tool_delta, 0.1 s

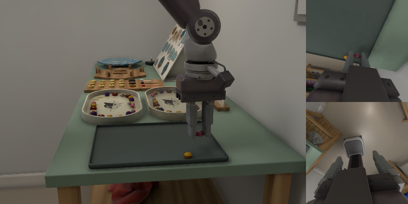R -295 70 246, 0 100 0, -45 0 -89, 94. L 100 253 630, 1 100 0, 98 -1 19, 23. Base. Camera 304, 0 28 96, 100 1 0

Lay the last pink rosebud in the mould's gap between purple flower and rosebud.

R500500500500500500500 L539481496500500486499 B500500500
